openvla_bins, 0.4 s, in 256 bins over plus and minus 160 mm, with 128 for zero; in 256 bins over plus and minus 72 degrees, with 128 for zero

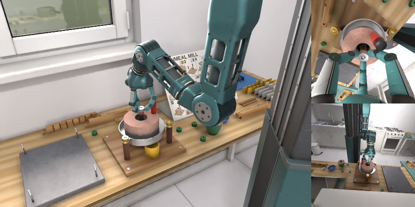R -56 14 915, 2 87 50, 52 42 -74, 25, tips 0 -21 152, 18 11 152, -18 10 152. Base. Camera 633, -2 -87 -50

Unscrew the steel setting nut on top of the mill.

128 128 127 129 178 156 51 128 127 127 130 129 128 126 129 128 128 128 128
